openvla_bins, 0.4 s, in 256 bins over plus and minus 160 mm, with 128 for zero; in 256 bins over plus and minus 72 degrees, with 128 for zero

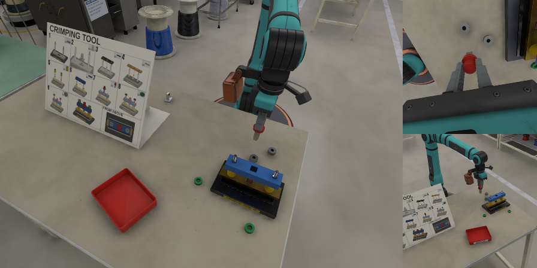R 173 -32 662, -2 69 72, -44 64 -63, 23. Base. Camera 564, 3 -69 -73

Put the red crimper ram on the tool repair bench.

129 139 150 128 128 128 0 128 128 128
